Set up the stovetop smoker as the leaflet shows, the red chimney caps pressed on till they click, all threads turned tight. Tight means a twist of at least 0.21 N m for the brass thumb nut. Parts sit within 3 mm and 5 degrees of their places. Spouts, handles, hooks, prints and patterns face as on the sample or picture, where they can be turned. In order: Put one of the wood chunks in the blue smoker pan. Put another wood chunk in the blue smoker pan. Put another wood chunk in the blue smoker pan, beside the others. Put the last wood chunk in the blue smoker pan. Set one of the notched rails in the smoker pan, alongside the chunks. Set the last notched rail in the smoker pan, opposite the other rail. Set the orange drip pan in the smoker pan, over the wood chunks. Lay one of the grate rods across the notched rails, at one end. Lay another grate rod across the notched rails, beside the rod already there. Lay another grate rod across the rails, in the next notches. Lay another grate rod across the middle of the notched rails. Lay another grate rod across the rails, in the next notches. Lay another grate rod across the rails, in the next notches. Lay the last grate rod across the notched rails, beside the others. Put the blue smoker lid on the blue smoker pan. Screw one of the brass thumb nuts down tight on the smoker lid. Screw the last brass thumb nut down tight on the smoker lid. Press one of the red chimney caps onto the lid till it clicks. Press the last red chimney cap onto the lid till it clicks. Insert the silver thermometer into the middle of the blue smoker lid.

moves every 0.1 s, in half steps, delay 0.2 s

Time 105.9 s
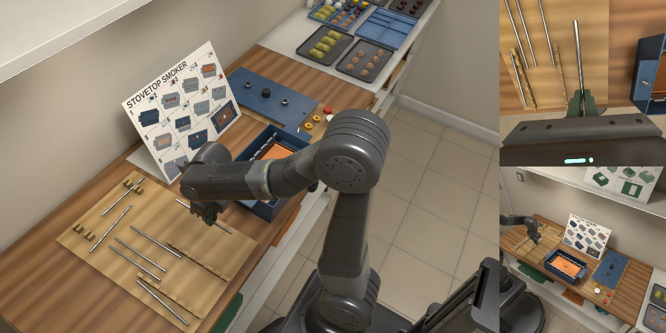C549 R490729400499600499554501584007e546612356

R567502586
R567502586502502498500
R567500588
R565502588
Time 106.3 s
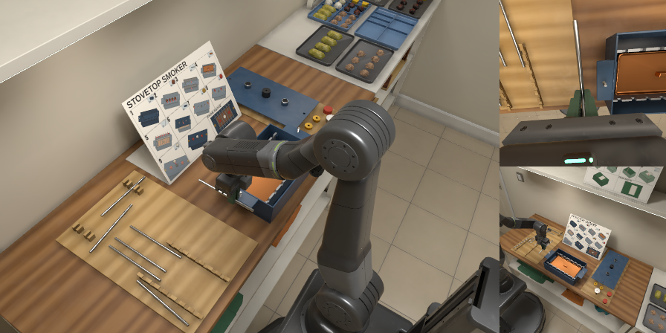C549 R502729416500600499554501584007e548612362

R565502586500500500500
R567502586
R567500588
R565500586502502498500
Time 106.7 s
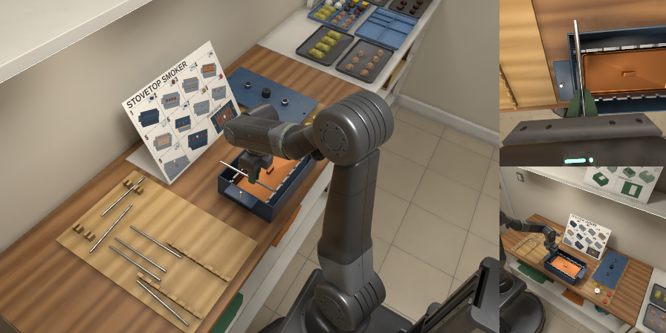C549 R518730437500600499554501584007e549614371

R565500586
R565502586
R565502586
R566500584
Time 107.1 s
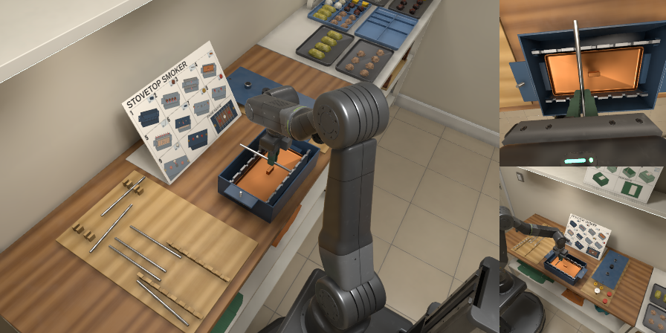C549 R532730456500600499555500583007e550617383

R564502582
R558506574500502500500
R545514557
R530522539
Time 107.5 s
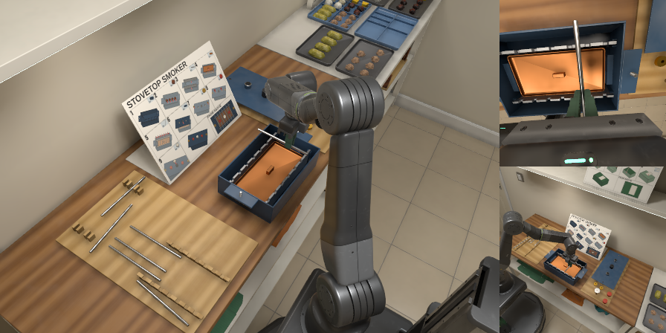C549 R547730475500600499555500583007e554623396

R516524520
R505520503
R501510496
hold
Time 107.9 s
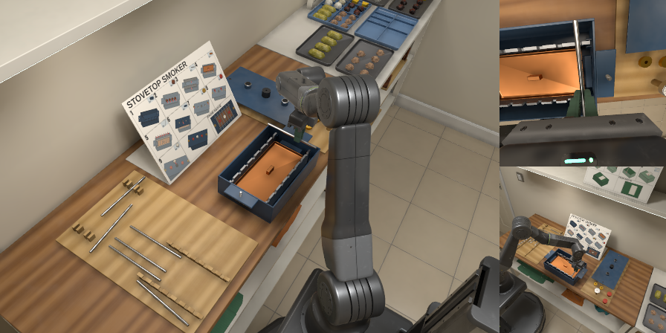C549 R554734484500600499556501583007e555628405

hold
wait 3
R499498496
hold
hold
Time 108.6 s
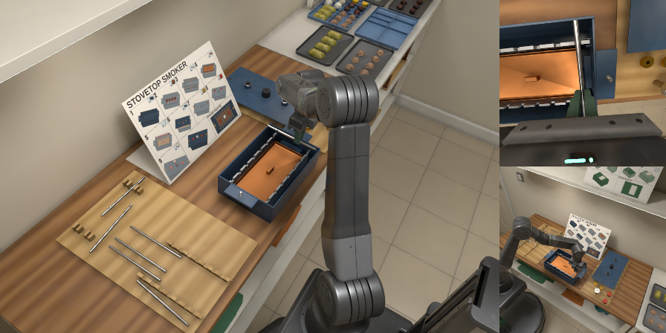C549 R554737484500600499556500583007e555629406

hold
R498510498
R498524498
R498534498
R500536498
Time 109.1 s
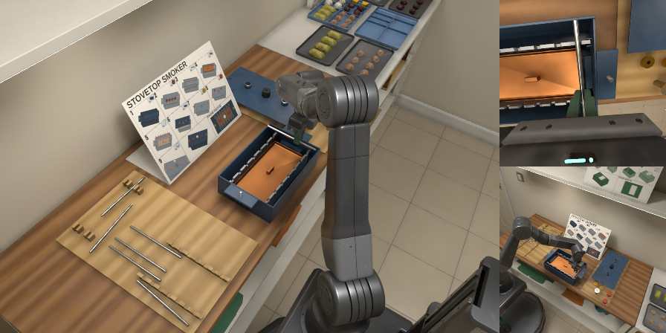C549 R554737484500600499556500583007e555629406

R500530498
R500520498502500500510
R500508498
R501502496500500500500
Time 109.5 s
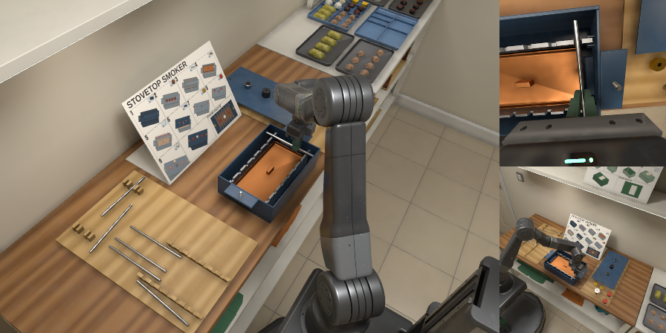C549 R553745484500600499556501583007e554632410

hold
hold
hold
hold
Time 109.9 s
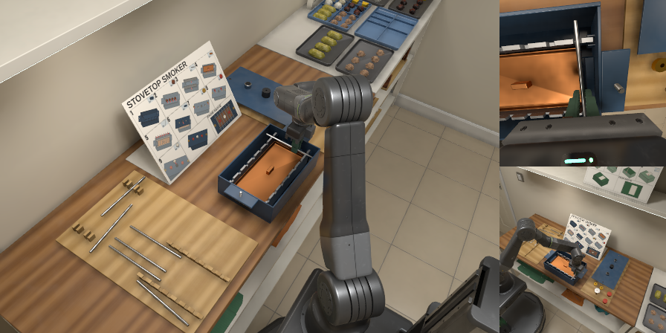C549 R553747484500600500556500583017e554632410

hold
R500480498
R497460495
R485442482
R468438468
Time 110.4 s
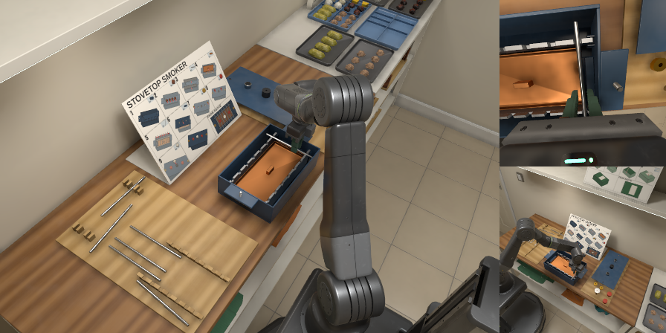C549 R553745484500600499556500583017e554632409

R446450447
R431472432500498500500
R422490426
R421498423
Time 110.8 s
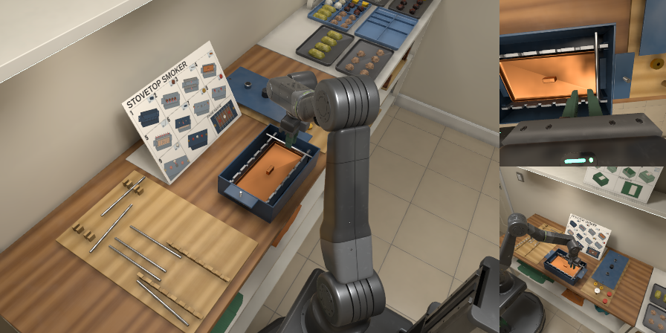C549 R547734478500600500556500583017e553625400

R421502423
R421502423
R421502423
R421502423500498500500
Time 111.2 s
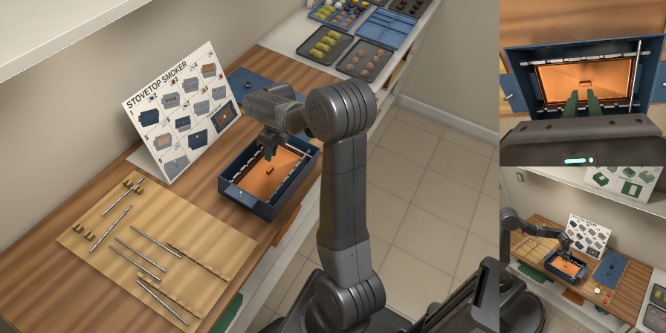C549 R527733460501600500555500583017e547620389

R421502423
R421502423
R421502423
R421502423
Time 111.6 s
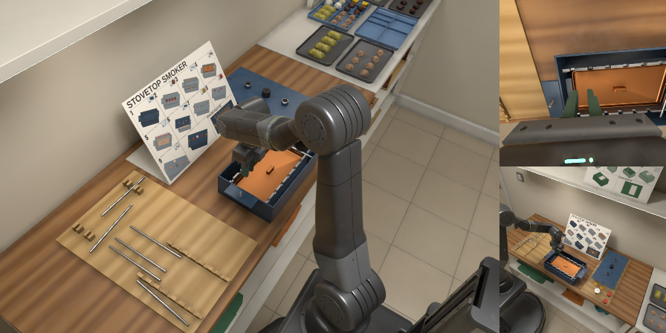C549 R510734444501600500555499584017e542618379

R421502423
R421504423500498502500
R420504425
R422502426
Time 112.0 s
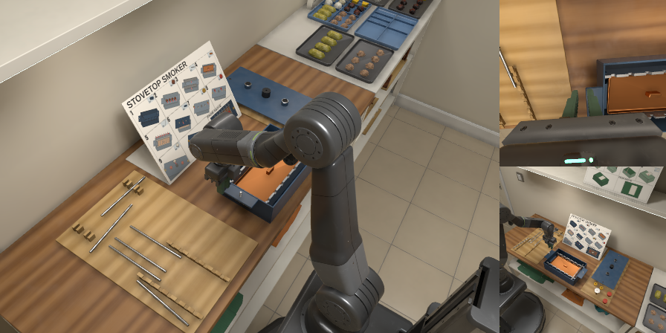C549 R492735427501600500554499584017e537617372

R422502424
R421502423
R420502425
R422502426
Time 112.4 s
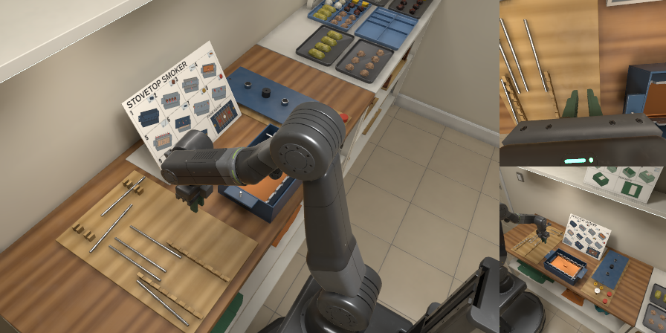C549 R475736411501600500554499584017e530618365

R422504426500498502500
R422506426
R426514428
R434526436
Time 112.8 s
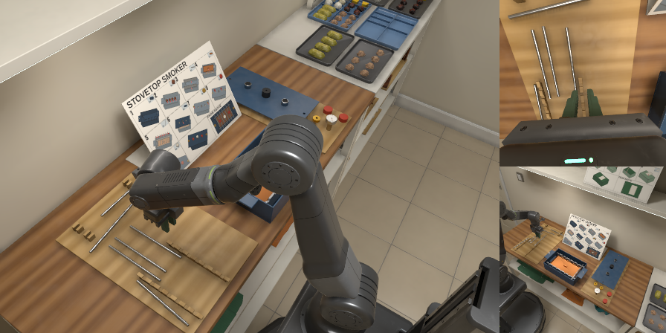C549 R460736397501600501553499585017e522620359

R456538458
R478544479
R493538492
R500526498
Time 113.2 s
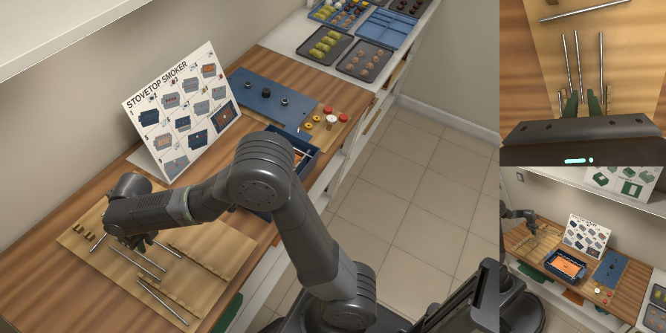C549 R445743383501600501553499585017e512625355

R504512501
R504502501
hold
hold
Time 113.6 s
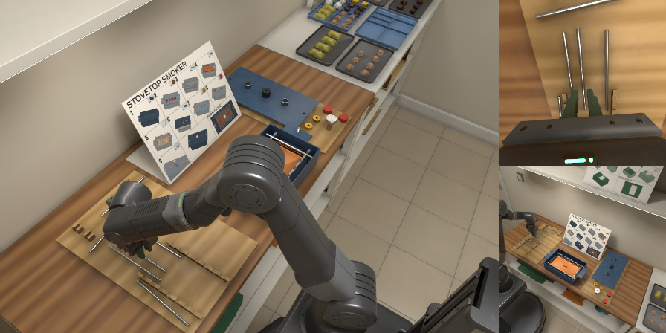C549 R445748383500600500553500585017e508628355

hold
hold
R503498503
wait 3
R502514500
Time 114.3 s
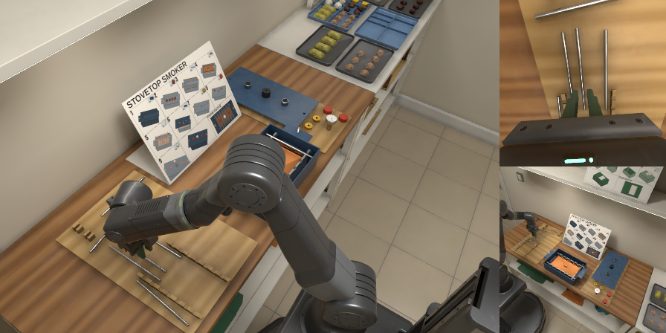C549 R445748383500600500553500585017e508628355

R504528501
R504536501
R502534500
R502528500
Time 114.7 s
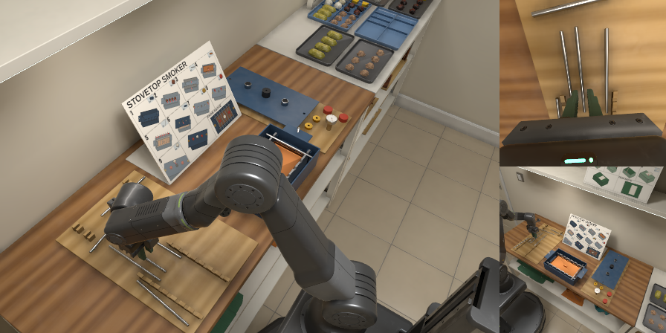C549 R445751383500600500553500585017e507629356

R502520500
R502510500
hold
hold
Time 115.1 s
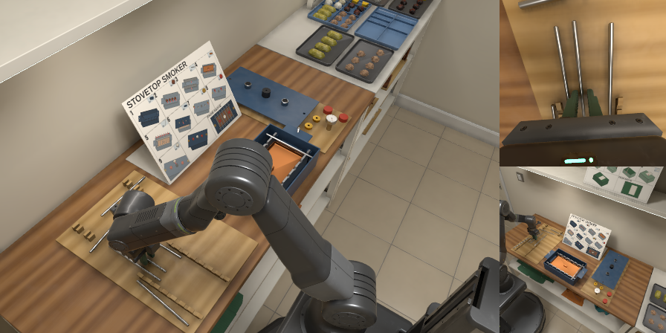C549 R445758383500600500553500585017e503632356

R502498500500498500483
hold
hold
hold
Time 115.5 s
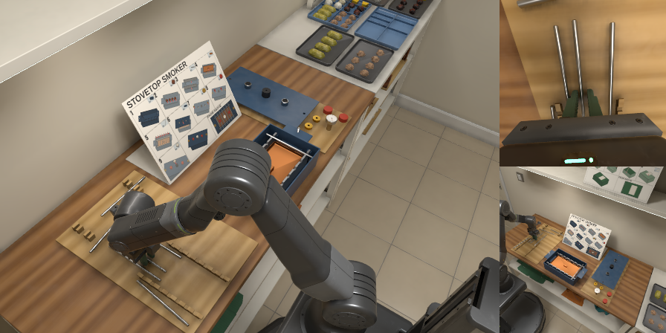C549 R445758383500600500552500585017e503632356

hold
hold
hold
hold
hold
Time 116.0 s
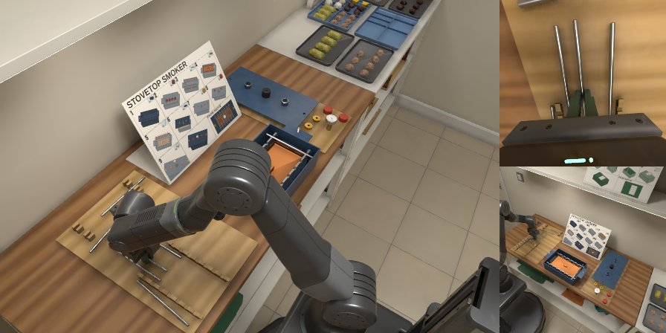C549 R445758383500600500552500585007e503632356

hold
R502480498
R502460500
R503436503
R510420508500502500500
R521406517
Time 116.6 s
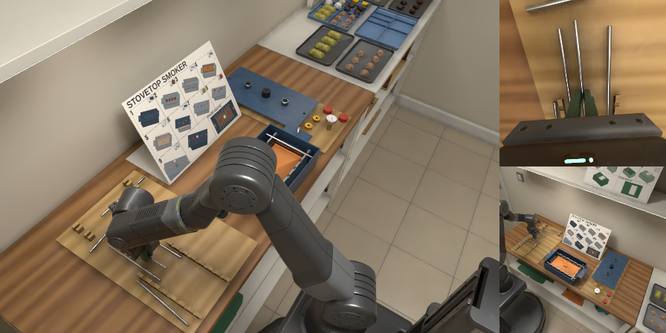C549 R445754383500600500552500585007e505630356

R535406528
R551426546
R569452560
R577476568
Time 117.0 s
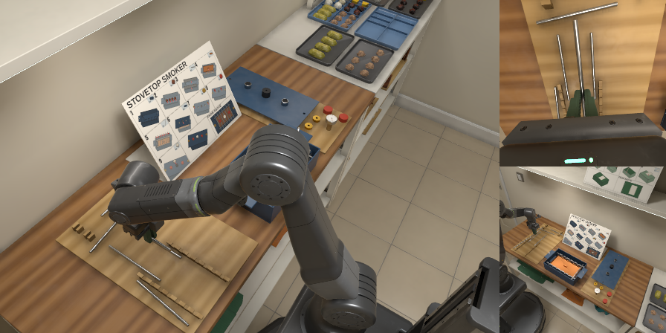C549 R451734388500600500553500585007e517622356

R581492571500502500500
R582500573
R583500571
R583498571
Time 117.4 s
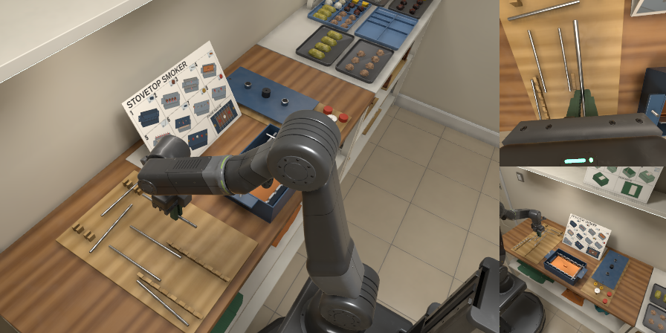C549 R465729401500600500554500584007e528618360

R583498571
R582498573
R582500573
R583500571
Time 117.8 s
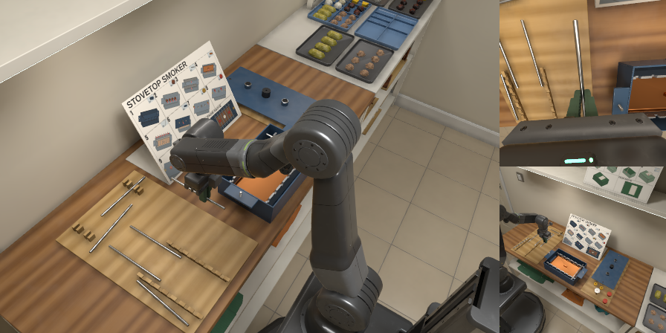C549 R485730419500600500554501584007e536616365

R581500571
R581498571500502500500
R583500571
R582500573502502498500
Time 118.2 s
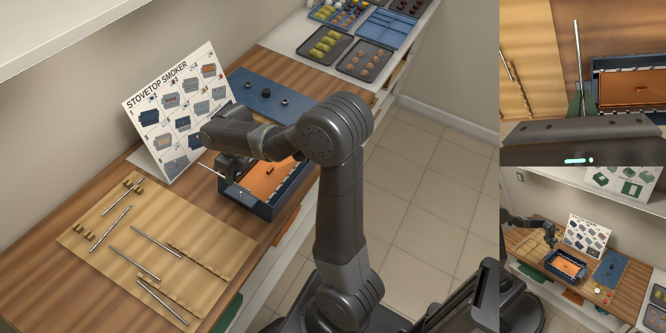C549 R500730433500600500554501584007e541616371

R580498573
R581498571
R581500571
R581500571
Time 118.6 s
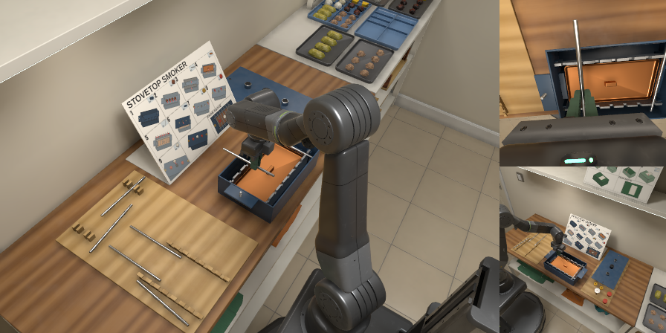C549 R520730450500600500555500584007e546617379

R581498571
R577502568500502500500
R572506563
R557514547
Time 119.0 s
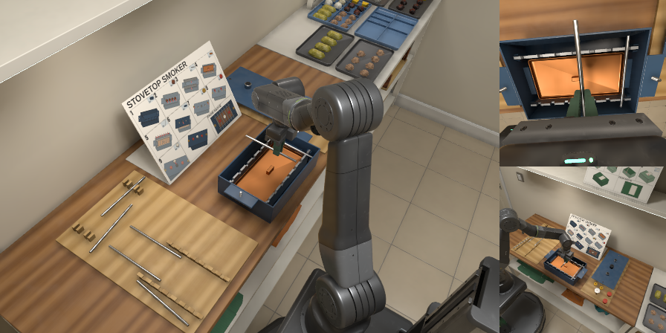C549 R537730466500600500555500583007e550620389

R538522531
R517522514
R505520503
hold
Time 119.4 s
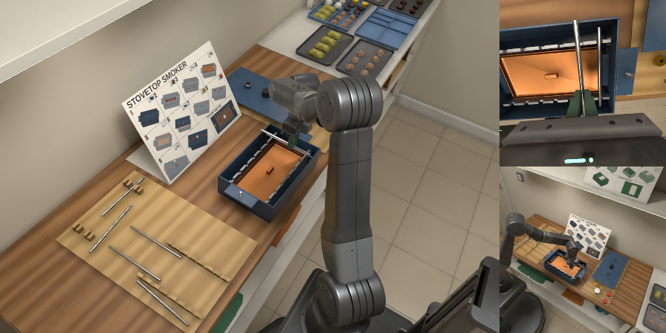C549 R548733475500600499556501583007e554624398

R498502498
hold
hold
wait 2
R499498496
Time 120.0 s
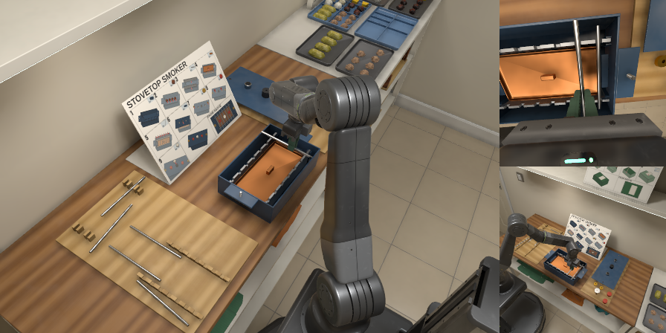C549 R548736476500600500556500583007e554625400

hold
R499498496
hold
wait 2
R500510498
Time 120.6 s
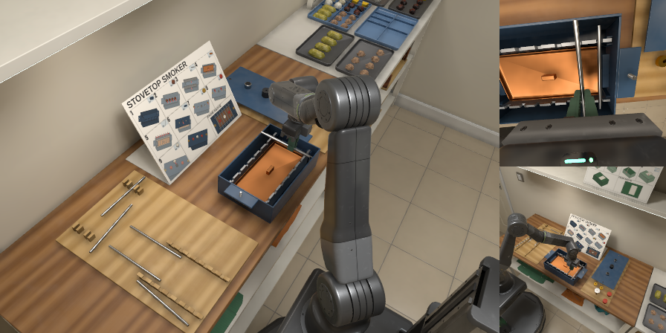C549 R548736476500600500556500583007e553625400

R500524498
R500536498
R500538498502500500500
R501532496
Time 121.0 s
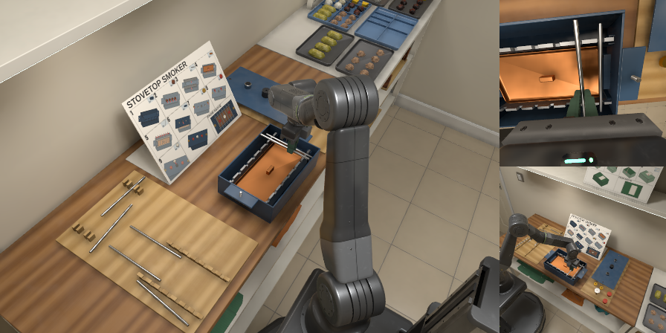C549 R548739476500600499556501583007e553626401

R500520498500500500510
R500508498
hold
hold
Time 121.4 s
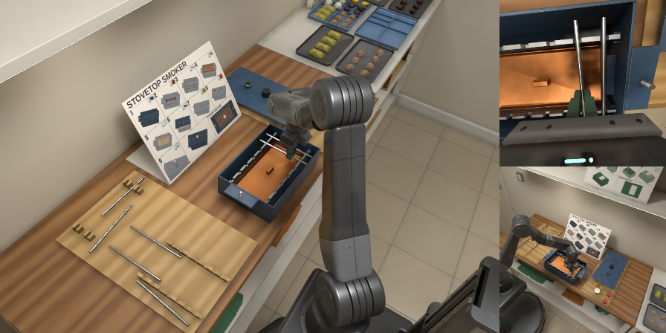C549 R548746476500600500556500583007e552628404

hold
hold
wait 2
R500480498500500500507
R497460495
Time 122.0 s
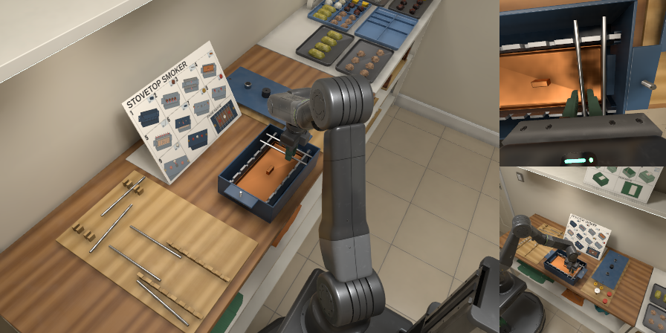C549 R548747476500600500556500583017e552628405

R486442479
R474438458
R459454434502502500500
R447476417
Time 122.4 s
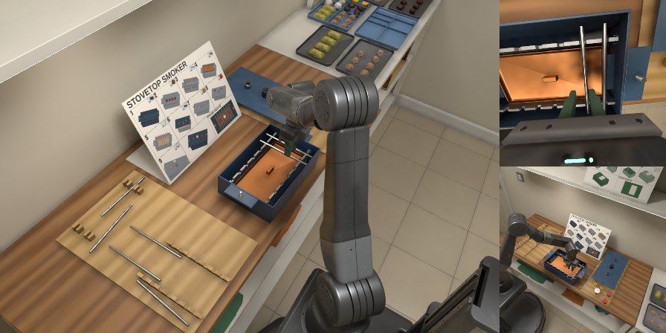C549 R547739474500600500556500583024e553625400

R440492407500502500500
R439502405
R439506405498502500500
R439506405
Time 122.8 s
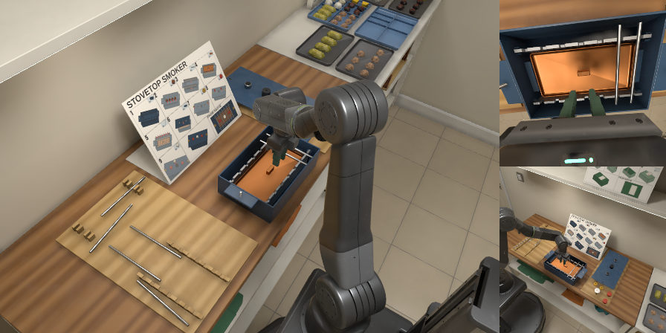C549 R535733455500600501557499582024e551618385

R439504405
R439504405500502502500
R441506405
R440506407
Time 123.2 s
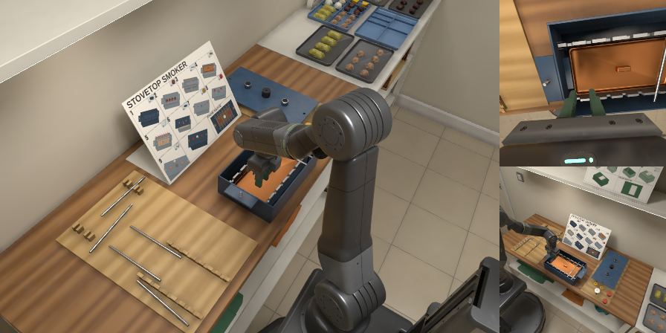C549 R521735435500600500558500582024e549614373

R438506407500502500500
R438504407
R439504405
R438506407498502502500
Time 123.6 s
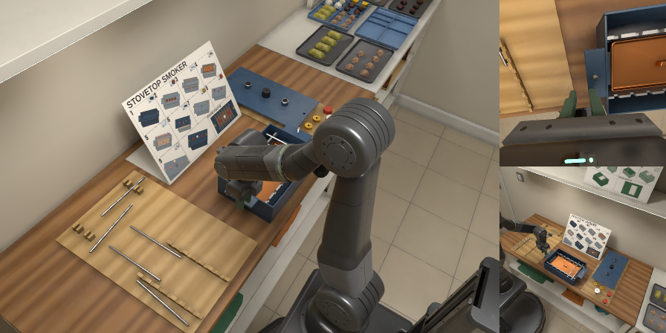C549 R508736415500600501559499581024e547612363

R438506407
R438506407
R438504407
R438506407500502500500
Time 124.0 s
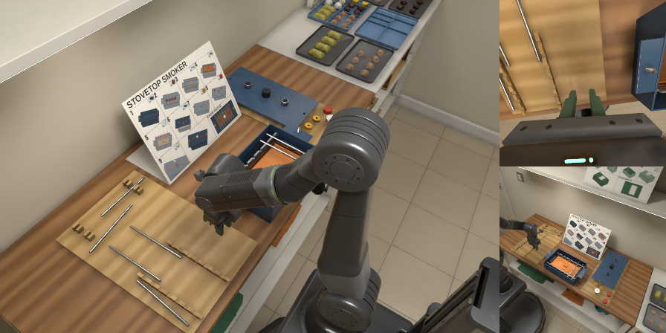C549 R495737395500600501560499580024e545612356

R437506406
R437506406498502502500
R436506408
R438506409
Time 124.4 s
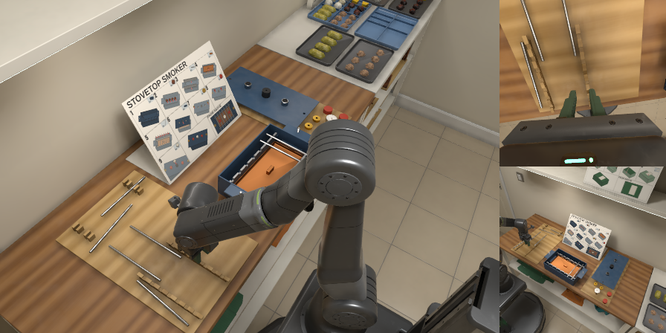C549 R481739374501600501561499579024e540613349

R440510409
R445514416500502500500
R456524437
R472532461498502502500
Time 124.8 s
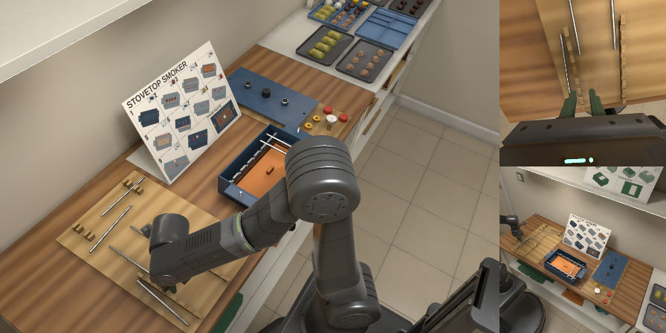C549 R469741355500600501561499579024e533615343

R487530483
R497524495
hold
R502504502
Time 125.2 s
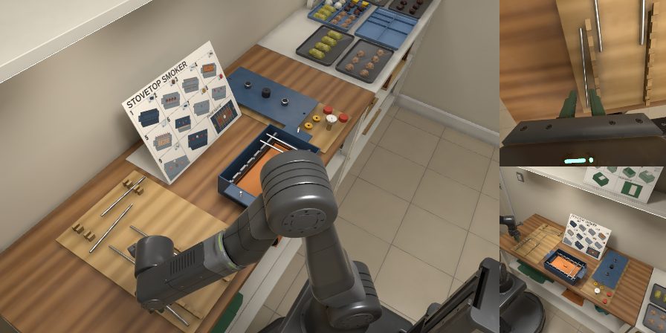C549 R463747347500600500562500578024e524618339

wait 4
R502498502
hold
hold
hold
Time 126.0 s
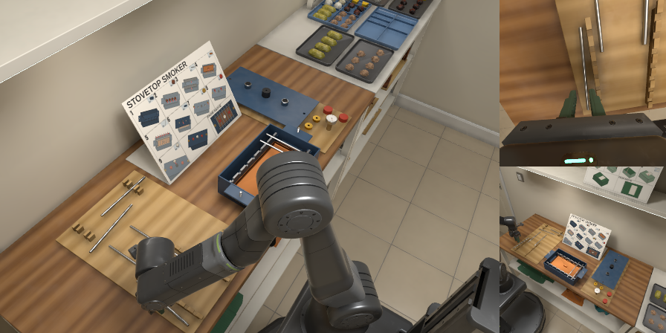C549 R463748348500600500562500578024e523619339

R511510496500498500500
R518524492
R516534493500498500500
R509538498
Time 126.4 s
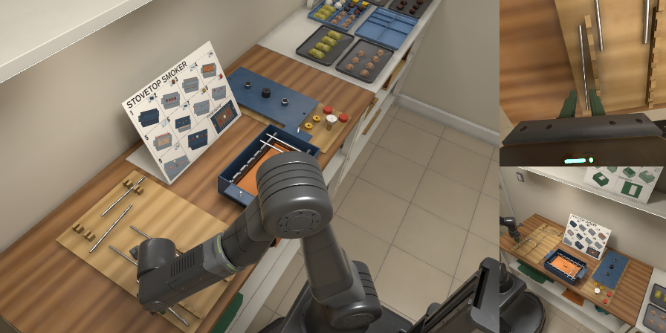C549 R464750347500600500562500579024e523619338

R504532501
R502522500
R502512500
hold
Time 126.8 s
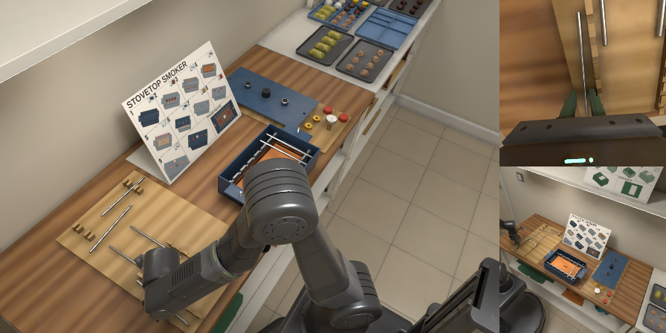C549 R466757346500600500561500579024e518622337

hold
R502498500500500500476
hold
hold
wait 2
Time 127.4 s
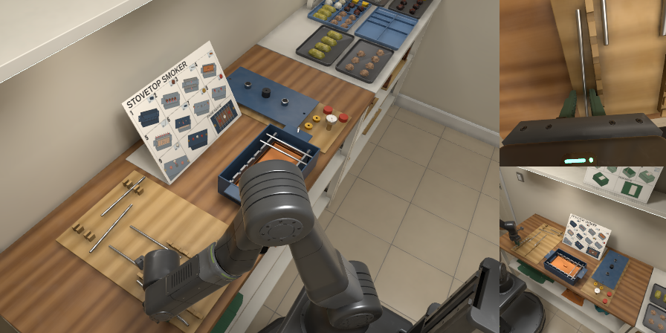C549 R466758346500600500561500579024e516623337

hold
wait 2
R502482502
R502460502
R508438510
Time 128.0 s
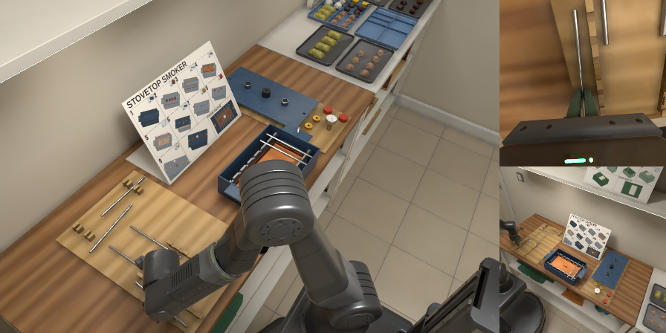C549 R466758346500600500561500579007e516623337

R516424520500498500500
R530422541
R544434563
R552456579
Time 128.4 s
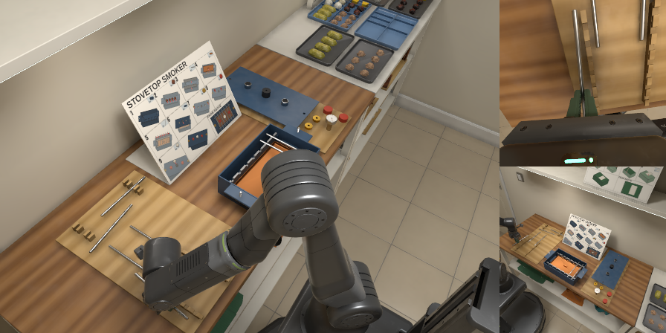C549 R467749348500600500561500579007e527617339

R558476589502498500500
R560488591
R562492591
R562492591
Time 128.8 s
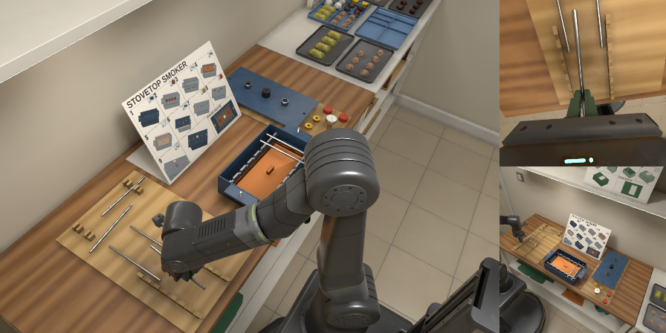C549 R478736364500600500560500580007e541612345

R562490593500498498500
R562490593
R560492591
R560492591502498500500
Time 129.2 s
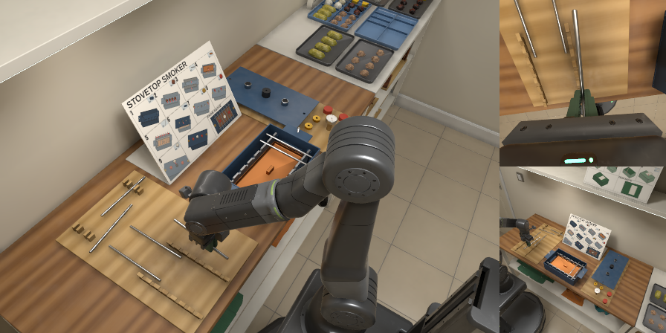C549 R491734384500600499559501581007e548611351

R560492593
R562490593
R562490591
R560492591502498498500
